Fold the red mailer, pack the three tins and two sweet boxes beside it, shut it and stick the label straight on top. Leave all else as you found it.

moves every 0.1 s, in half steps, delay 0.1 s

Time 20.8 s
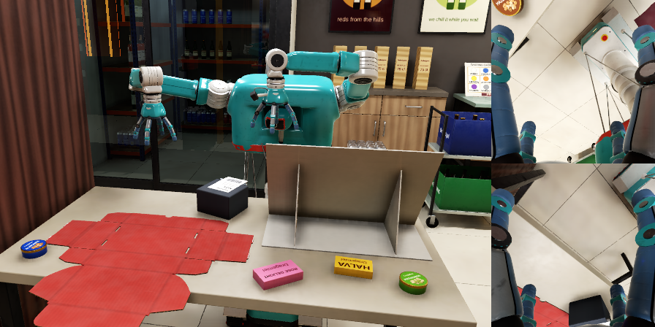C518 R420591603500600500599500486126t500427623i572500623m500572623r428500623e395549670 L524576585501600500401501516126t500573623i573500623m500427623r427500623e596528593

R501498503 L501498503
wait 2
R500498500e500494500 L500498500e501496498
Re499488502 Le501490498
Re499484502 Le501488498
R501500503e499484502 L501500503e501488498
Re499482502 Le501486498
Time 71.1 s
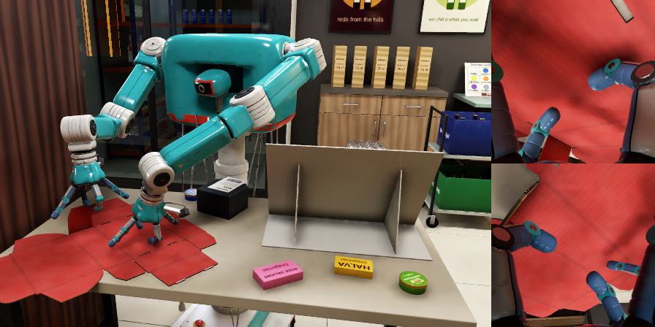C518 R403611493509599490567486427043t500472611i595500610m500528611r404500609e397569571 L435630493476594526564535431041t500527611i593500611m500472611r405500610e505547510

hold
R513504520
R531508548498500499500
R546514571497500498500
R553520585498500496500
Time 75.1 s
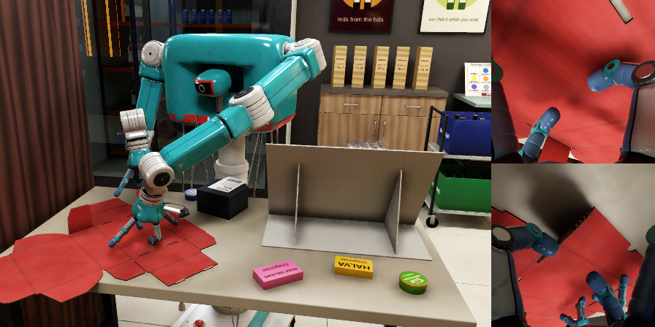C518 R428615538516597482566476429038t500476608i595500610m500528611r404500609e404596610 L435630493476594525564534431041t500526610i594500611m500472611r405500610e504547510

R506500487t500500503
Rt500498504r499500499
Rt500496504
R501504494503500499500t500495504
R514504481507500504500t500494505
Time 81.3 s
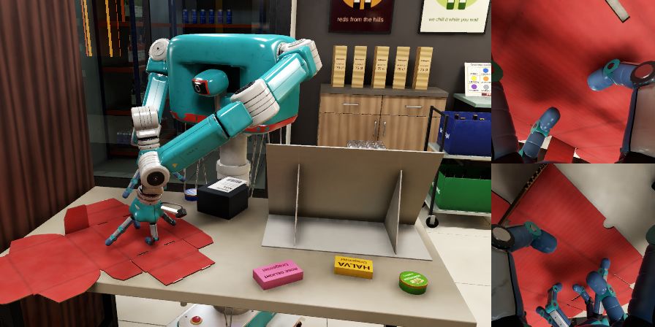C518 R433610528515598484567478429043t500472611i595500610m500528611r405500610e410589602 L434630493475594523562534429041t500527611i594500611m500472611r405500610e506542495

R382500530489498488500e420506561
R379516540e418498564
R381534544505500503500
R392550541511500509500
R410560536517500515500
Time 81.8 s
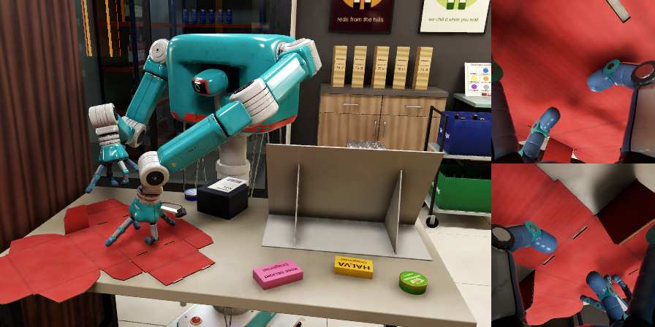C518 R401614537519596480566472431043t500472611i595500610m500528611r405500610e391589617 L433630493476594523563533430040t500526610i594500611m500472611r405500610e506541495

R430560529521500520500
R450550520521500520500
R464538513517500515500
R477524507511502512500
hold
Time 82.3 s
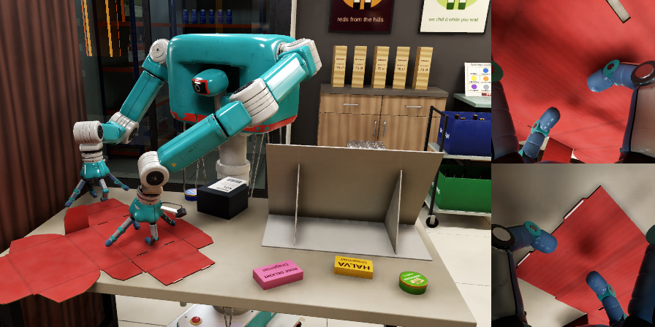C518 R386627544505600495569492428043t500472611i595500610m500528611r405500610e386587618 L433630493476594523563533430040t500526610i594500611m500472611r405500610e506541495

R498500499502500501500
hold
R499500497
R500504496
R499508494
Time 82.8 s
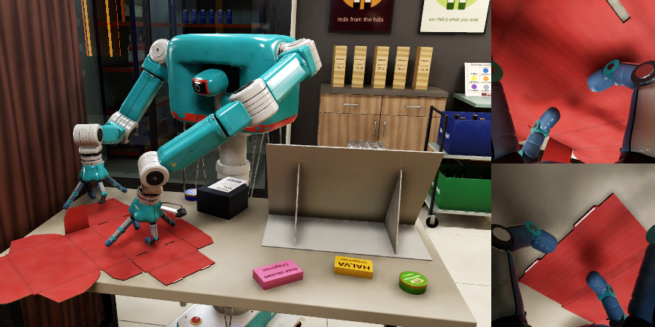C518 R385628545503600497569496428043t500472611i595500610m500528611r405500610e386586618 L433630493476594523563533430040t500526610i594500611m500472611r405500610e506541495

R499512494
R500516496
R501514494
R504508493
R505504492m500501501
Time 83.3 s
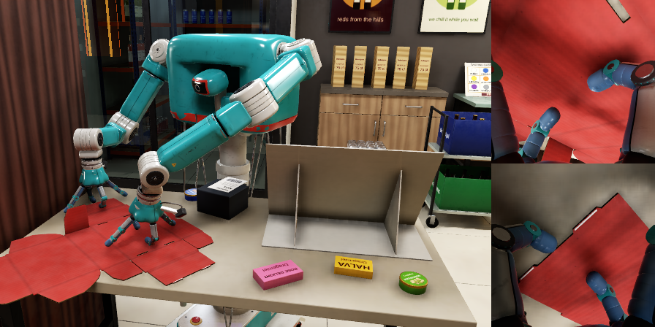C518 R385632544503600497569496428042t500472611i595500610m500527610r405500610e387587617 L433630493476594523563533430040t500526610i594500611m500472611r405500610e506541495

R506502490m500502502
R506498490
R504492493498500496500
R503486495493500493500t500499500m500501501 Li503500497
R503482495487500487500t500503499i500500499m500495498r500500499
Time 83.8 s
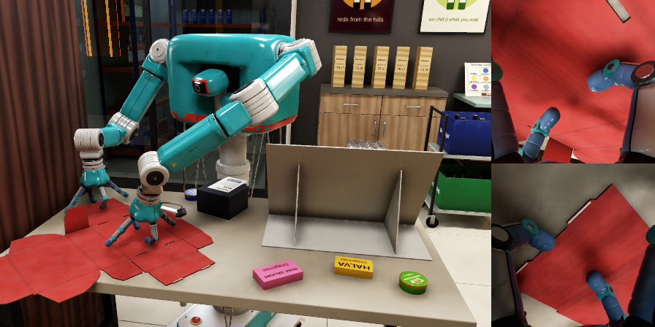C518 R387631542504600495569494427045t500470612i595500610m500528611r405500610e387587617 L433630493476594523563533430040t500526610i594500611m500472611r405500610e506541495

R503474495484500483500t500505498i498500502m500492497r503500502
R505466492483500485500t500507497i496500504m500492496r504500504
R510462485487500487500t500504499i503500497m500504501r497500497
R515460479t500504499r494500495
R515462479
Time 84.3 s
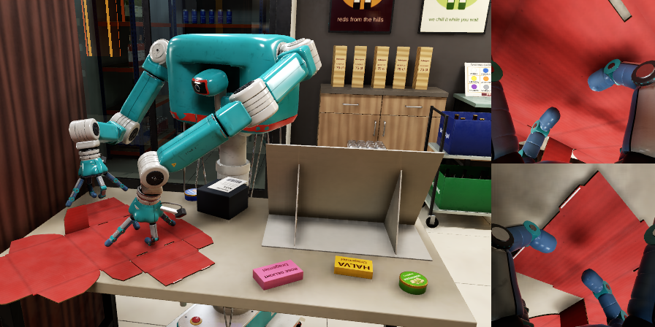C518 R389622540517597483567476430038t500473611i593500611m500524609r408500612e387587619 L433630493476594523563533430041t500527610i594500611m500472611r405500610e506541495

R515468479t500499500
R505482492 Lt500507503
R485494512e500504512
R473520528504500505500
R472558530511500512500
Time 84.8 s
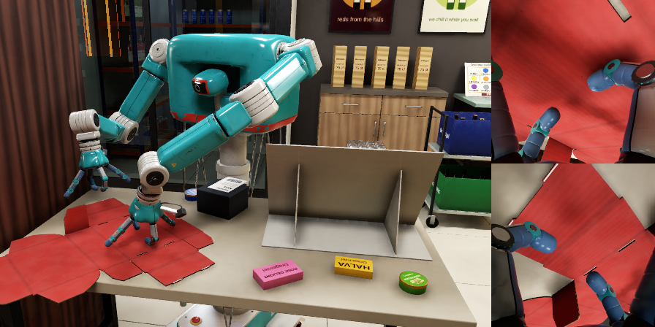C518 R389617540516597483567476429043t500472611i596500608m500528611r403500608e386587619 L433630493476595523563533429041t500526610i594500611m500472611r405500610e506541495

R477572521514500511500
R491556506507500507500
R504532493 Lt500507504
R513512482
R514494481
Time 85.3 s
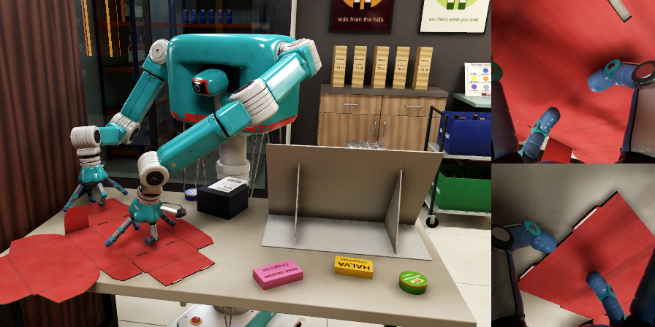C518 R386631543509599489568486428043t500472611i596500608m500528611r403500608e388588620 L433630493476595523563533429041t500526610i594500611m500472611r405500610e506541495

R511478486499500497500 Lt500506504
R512460484498500496500t500504499
R517444480t500506499
R525430471t500509498 Lt500506503
R535418458t500510497e493476451
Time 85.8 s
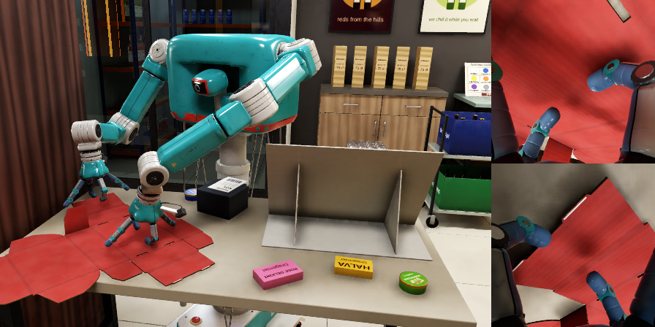C518 R389622540510599489568485428049t500466613i596500608m500528611r403500608e387586615 L433630493476595522563532429041t500526610i594500611m500472611r405500610e506541495

R542418451t500510497e478460444
R543430449t500508497e467448444
R545442446e468442442
R548452442e477440439
R552462438t500501499e495446436
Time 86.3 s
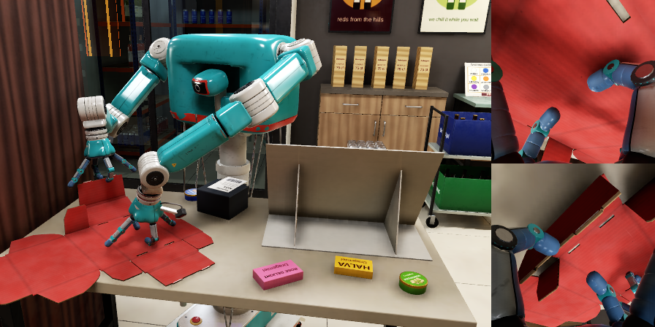C518 R400604529510599489568485428040t500475610i596500608m500528611r403500608e381575602 L433630493476595522563533429040t500526610i594500610m500472611r405500610e506541495

R556474436t500499500e521462435
R554486439t500499501
R546498449t500498501
R532504463 Li503500497
R518506478t500498501
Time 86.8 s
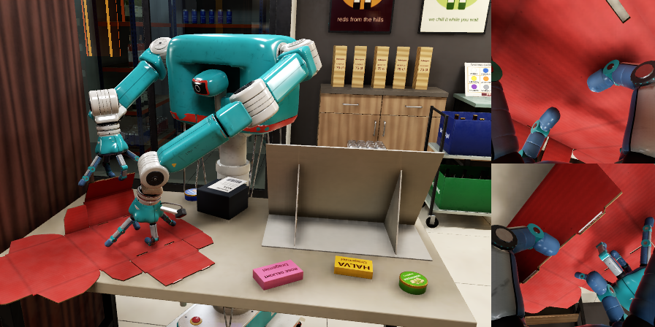C518 R415599513511599489568485428041t500474610i596500608m500528611r403500608e388565584 L433630493476595523563533429040t500526610i594500610m500472611r405500610e506541495

R497496498t500498501 L505510503
R475482522 L505494503
R461470540e457498535 L503478502
R461458544t500499500e443480535 L503462502
R471462536e449474525 L502462504t500499499
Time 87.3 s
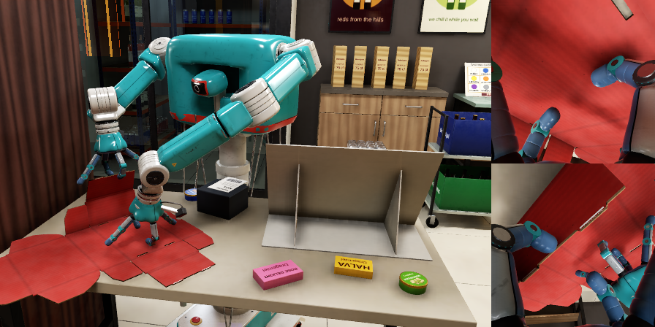C518 R410595517511599489568485428043t500472611i596500608m500528611r403500608e380563589 L434628493476594524562534430046t500532613i594500610m500472611r405500610e508538493

R487482518500500500500 Lt500497499
Lt500497499
Lt500498499
L502496501
R501496503 L502496501
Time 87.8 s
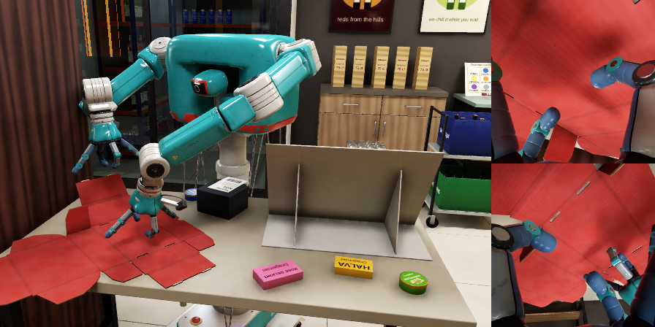C518 R407591520511599489568484428044t500471611i596500608m500528611r403500608e377561591 L434624493475594525562535430043t500529612i594500610m500472611r405500610e509537492

hold
hold
L502496501
hold
hold
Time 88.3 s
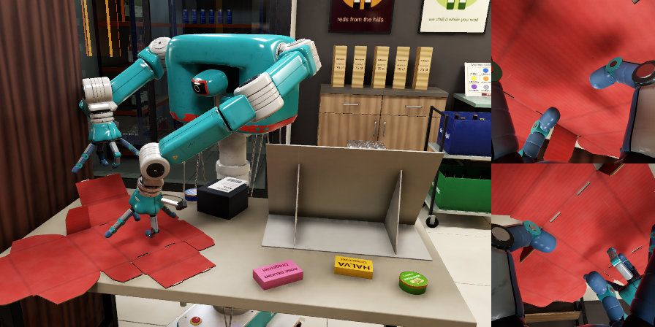C518 R407591520511599489568484428044t500471611i596500608m500528611r403500608e377561591 L434624493475594525562535430043t500529611i594500610m500472611r405500610e509537492

hold
R529504492e503488488 L525498497497500498500
R557514481e516488475 L554500493493500493500
R572528467498500499500e539502468 L580500489490498489500
R573544458495500497500 L597502487490498486500
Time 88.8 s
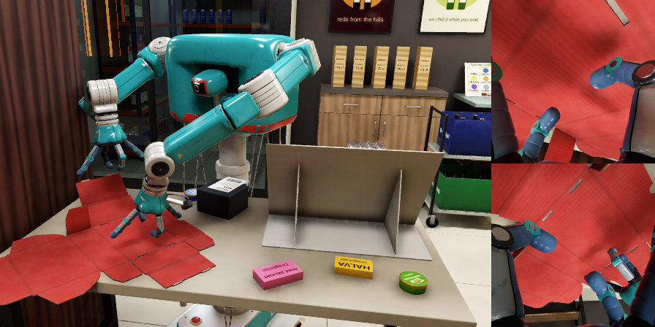C518 R415594517511599489568484428044t500471611i596500608m500528611r403500608e381560586 L442624491478595522563531429043t500529611i594500610m500472611r405500610e515532488

R547568447493502493500 L608500485488500485500e554450477
R515588441489504491500 L613502485486500484500e547450482
R498590461484502488500 L596502486487498487500e541460488
R492580486482500487500 L576504491490498489500e533478492
R490560501484500488500 L553508495495500492500e521488497
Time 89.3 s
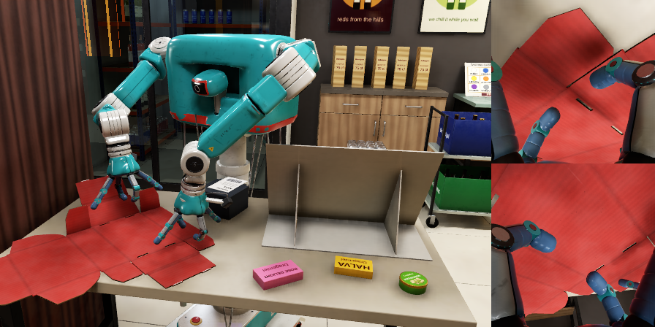C518 R424613504518597481565474429044t500471611i596500608m500528611r403500608e390565583 L468626487489599511567515427043t500529611i594500610m500472611r405500610e526522484

R493540507487500490500 L527510498498500496500e503500499
R496522507493502493500 L513506498e503504499
hold
hold
R502496501
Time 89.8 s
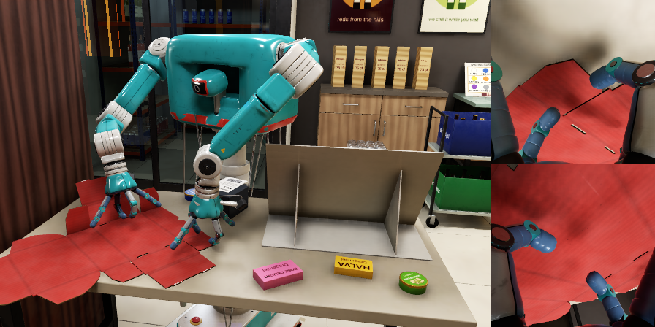C518 R422623504525593472562463431044t500471611i596500608m500528611r403500608e390572590 L476628486493599508567511427043t500529611i594500610m500472611r405500610e529521484

L499498502
hold
R503496502
R504494505 L499500502
R502496504
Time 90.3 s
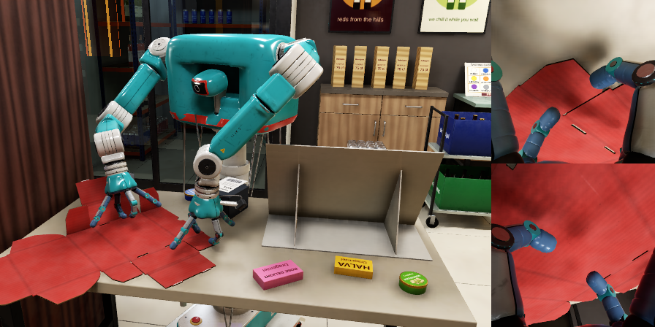C518 R422622504525593472562463431044t500471611i596500608m500528611r403500608e390572590 L475628486493599508567511427043t500529611i594500610m500472611r405500610e529521484

hold
hold
hold
R504496500500498500500 L504496500 B500500499
R506498499 B500500496
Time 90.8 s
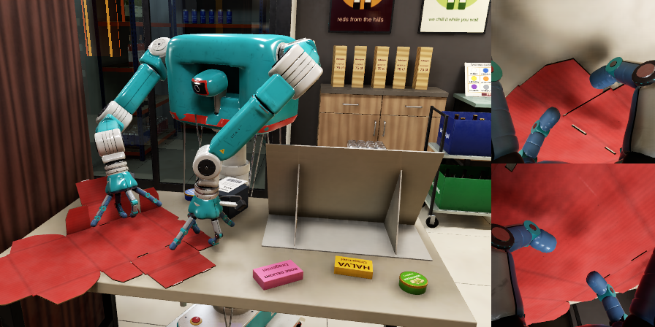C518 R422622505525593473562463431044t500471611i596500608m500528611r403500608e390572590 L475628486493599508567511427043t500529611i594500610m500472611r405500610e529521484

R506498499 L506498501 B500500493
R506496499 L506498501498498499500 B500500488
R508496498500498500500 L509496501 B500500484
R509496496500496500500 L513496501500498500500 B500499482
R514498492500494500500 L519498500500496500500 B500498481
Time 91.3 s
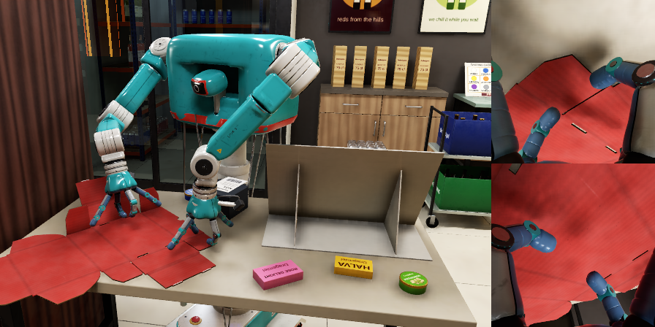C518 R421622505525593472561463430044t500471611i596500608m500528611r403500608e391571592 L473628486493599508566510425043t500529611i594500610m500472611r405500610e526520482

R519498488499494502500 L523498500500494500500 B500498479
R522498488500494500500 L526498500500492500500 B500497479
R526496485500492500500 L531498500500492500500 B500496478
R527496484498492499500 L533498499500492500500 B500495477
R527498484498492499500 L533496499500492500500 B500494477
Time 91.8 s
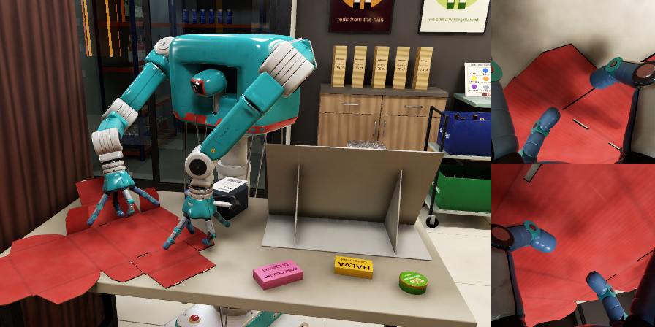C518 R420622506525593472560463430044t500471611i596500608m500528611r403500608e395569594 L472628486493599508565510424043t500529611i594500610m500472611r405500610e522519477

R527498484500492500500 L533496499500492500500 B500493478
R529496483500492500500 L533498499500492500500 B500492478
R528496485500492500500 L533498499500492500500 B501491478
R523496486499492502500 L531498500500492500500 B501490478
R520498487500492500500 L529498499500492500500 B501489483
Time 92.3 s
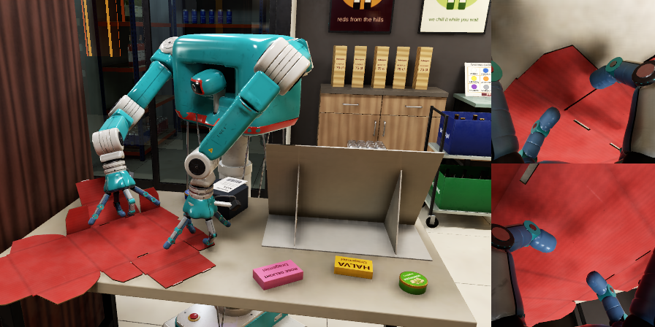C518 R420622507525593472560462429044t500471611i596500608m500528611r403500608e400567594 L472628487493599508564510424043t500529611i594500610m500472611r405500610e520517473

R525498487500494500500 L531498500500494500500 B502489484
R525496487500494500500 L528496501500494500500 B502488487
R519496488500494500500 L523498500500494500500e511492497 B501487492
R517496492500494500500 L522498499500494500500 B501487494
R515496495 L516496501
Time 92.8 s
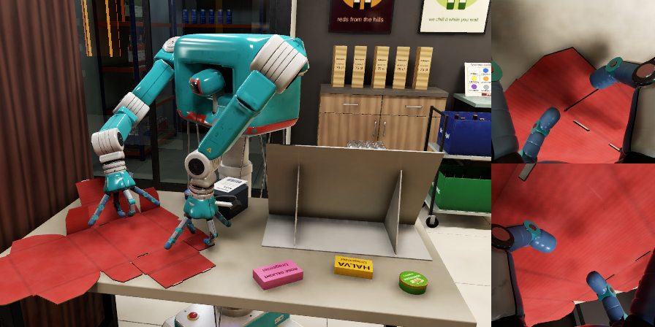C518 R421622506525593472561463430044t500471611i596500608m500528611r403500608e405563593 L473628486493599508566510425043t500529611i594500610m500472611r405500610e518515470

R508498498499498502500 L511498502500498500500
R507496497 L509498501500498500500
R506498499500498500500 L506498501500498500500
R504498498
L502496501
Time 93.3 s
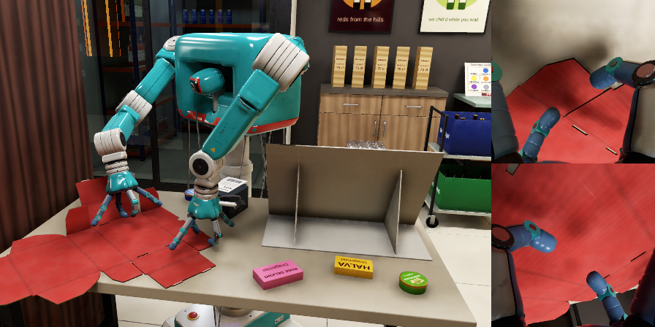C518 R423623505525593472563463432044t500471611i596500608m500528611r403500608e407563592 L475628486493599508567510427043t500529611i594500610m500472611r405500610e519515470

hold
hold
R502500501 L500500500 B500500500
R503514499e503498499 L499510497e506518499
R504530498e520500491 L498518496e508530498
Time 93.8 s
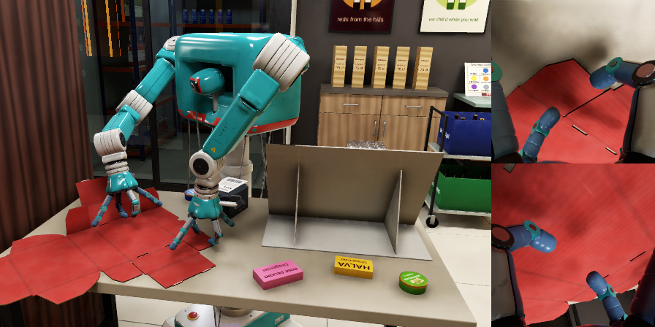C518 R423623505525593472563463432044t500471611i596500608m500528611r403500608e407563591 L475628486493599508567510426043t500529611i594500610m500472611r405500610e520517470

R505534496 L499522494e500528500
R503528499 L497518501e494520501
R501518503 L496508507
Rt500499502 L494502506
L492502505
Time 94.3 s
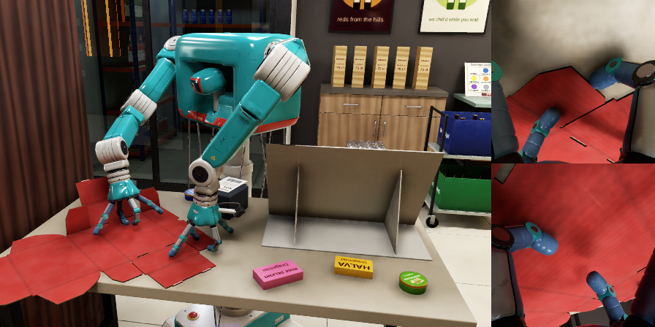C518 R423628504524593473563464431042t500473609i596500608m500528611r403500608e411562589 L474633486493599508567510426043t500528611i594500610m500472611r405500610e519521470

Rt500498503 L491500506502500501500t500500501
L494494506507500507500
L498488503515500514500
Rt500497503 L499486502517500515500t500497500
L497482501517500515500t500496499
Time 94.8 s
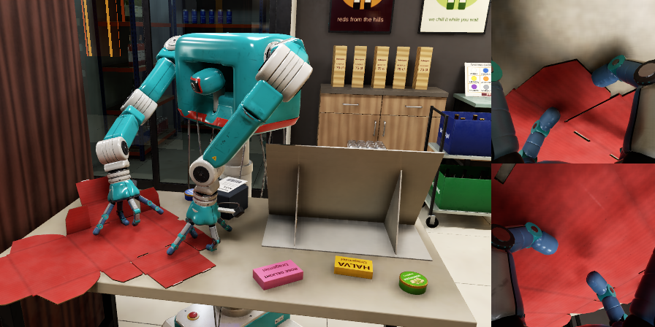C518 R423628504523594474563465431042t500473610i596500608m500528611r403500608e411562589 L473631487487598514566519428045t500531612i594500610m500472611r405500610e524521469

Rt500497503 L496476502513500513500t500495499
L492470505510500511500
L489468510t500494498
L483464516t500493497
L476462523500502500500e485472502
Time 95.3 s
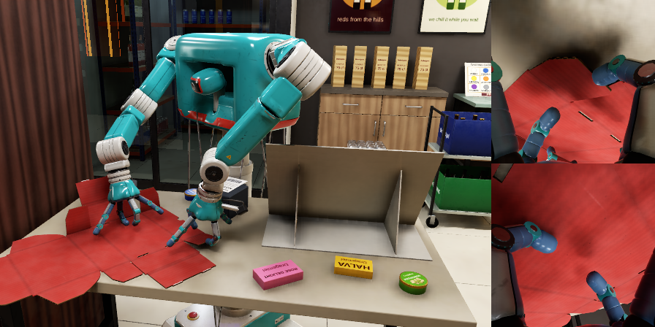C518 R423628504523594474563465431043t500472611i596500608m500528611r403500608e411562588 L473625488480595522565530430046t500532613i594500610m500472611r405500610e530518469

L470464529499502497500t500492497
L462470538496500495500t500492497
Rt500497502 L461478540493500493500t500493499
L473492525494500494500t500497502
hold
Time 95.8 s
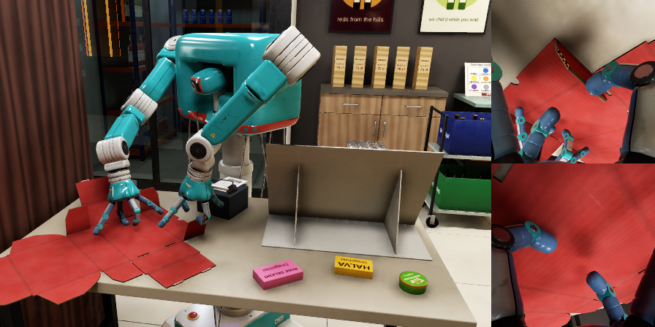C518 R423628504523594474563465431043t500472611i596500608m500528611r403500608e411562588 L466616496484597517566523428037t500522607i594500610m500472611r405500610e521512470

Lt500503505
Lt500505505
L496502502t500507506
L483502516495500497500t500508506
L470504533491500492500t500509507
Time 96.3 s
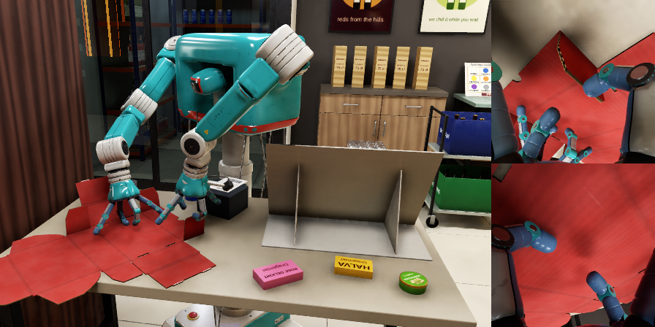C518 R423628504523594474563465431043t500472611i596500608m500528611r403500608e411562588 L465616496485598516566522428037t500522608i594500610m500472611r405500610e519511470

L463510541493502493500t500509507
L465518537498500496500t500510507e438516516
L472528530t500510506e452522513
Rt500498502 L474530526500500500500
L476528523498500499500t500501500
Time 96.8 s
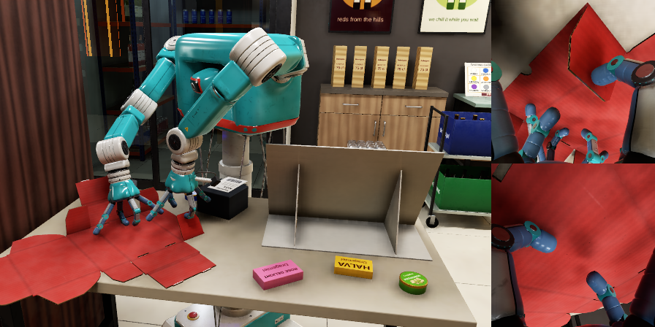C518 R423628504523594474563465431044t500471611i596500608m500528611r403500608e411562588 L456620506489599512567516427047t500533615i595500610m500472611r405500610e504516474

L481530519497500498500t500499499
L487534513t500498498
Rt500498502 L489534510t500497498
L492532505t500497498
L497528501t500497498
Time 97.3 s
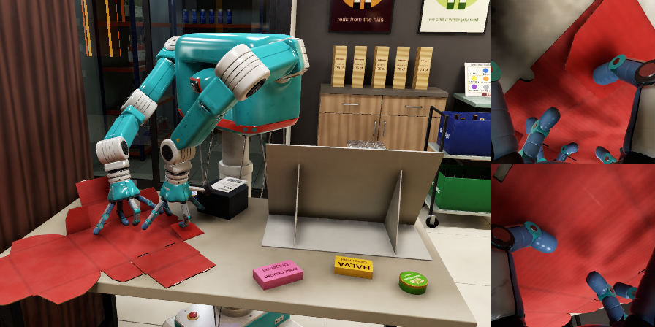C518 R423628504523594474563465431043t500472611i596500608m500528611r403500608e411562589 L452629511490599510567514427046t500531613i595500610m500472611r405500610e498524477

L499520502
Rt500498502 L498510503t500499502
Rt500499502 L500476500
L506440494t500499504
L516416482e537432483
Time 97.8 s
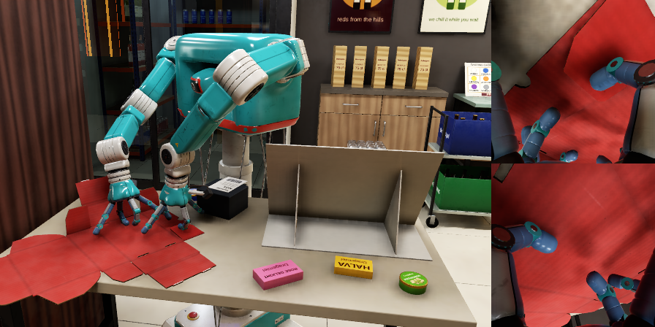C518 R423628504523594474563465431043t500472611i596500608m500528611r403500608e411562589 L452627510491599509567513427043t500528611i595500610m500472611r405500610e500520475

Re503508507 L522418476e541430488
L513448482
L506482494t500500499
hold
hold
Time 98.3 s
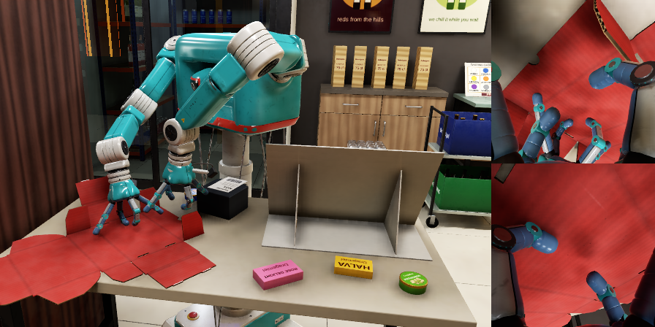C518 R423628504523594474563465431042t500473611i596500608m500528611r403500608e411562589 L456613506490599510567514427042t500528611i595500610m500472611r405500610e506510474

hold
Rt500498502
L499500497
L498500496
hold
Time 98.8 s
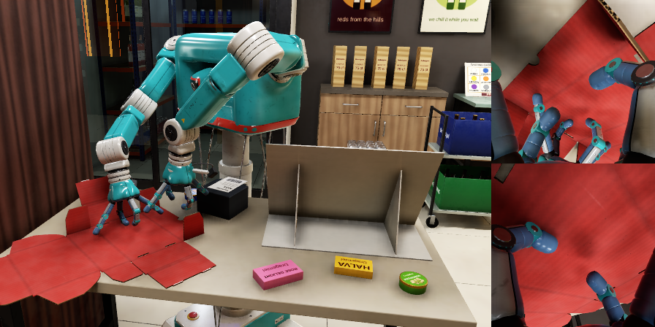C518 R423628504523594474563465431042t500473611i596500608m500528611r403500608e411562589 L456613506490599510567514427042t500528611i595500610m500472611r405500610e506510474

hold
hold
L492498471
L483498445
L474498420501500498500
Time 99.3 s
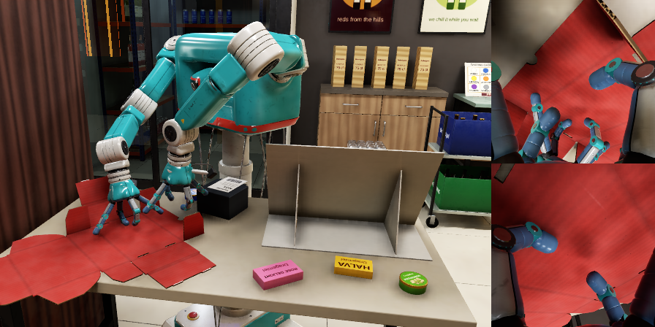C518 R423628504523594474563465431042t500473611i596500608m500528611r403500608e411562588 L454613502490599510567514427042t500528611i595500610m500472611r405500610e507510473

L470498401499500497500
L465498386
L461498377498500499500
L460498374e482534506
L462500380497500498500
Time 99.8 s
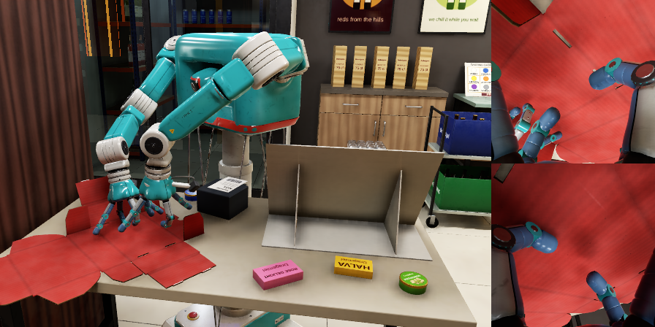C518 R423628504523594474563465431043t500472611i596500608m500528611r403500608e411562589 L445613473492599510567512427042t500528611i595500610m500472611r405500610e507518473

L466512396
L476530421
L487552457
L496566483
Rt500498502 L499558494
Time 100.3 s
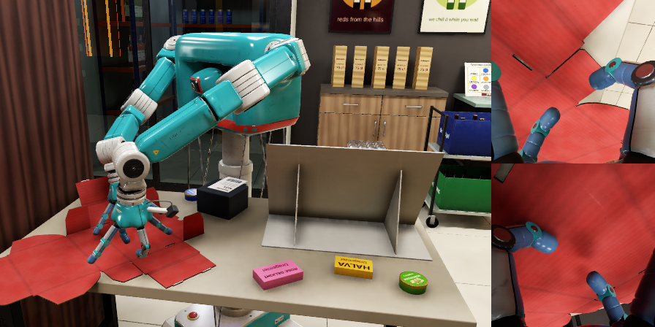C518 R423628504523594474563465431042t500473611i596500608m500528611r403500608e411561588 L439622453493599509567511427042t500528611i595500610m500472611r405500610e497535479

L499542497
L500520500
L500506500
hold
hold
